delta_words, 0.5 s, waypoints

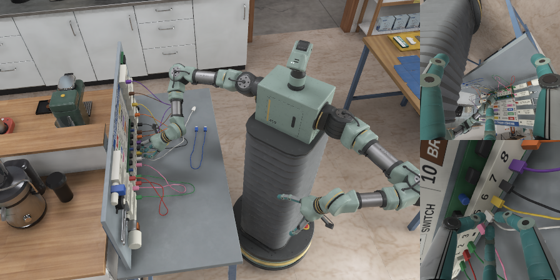R -389 1368 1159, -77 63 -4, 63 77 3, 19, tips 0 -17 146, 15 8 147, -15 9 146. L 286 1205 694, -41 85 34, -22 27 -94, 142, tips 0 82 147, 71 -41 147, -71 -41 147. Base. Camera 1491, -3 74 67, 100 4 0

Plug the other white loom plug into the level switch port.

R right 90 up 21 away 89 tipnear 1 cw 36 tipright 1 close 1t500500499i500500499m500500500 L near 1 B500500500
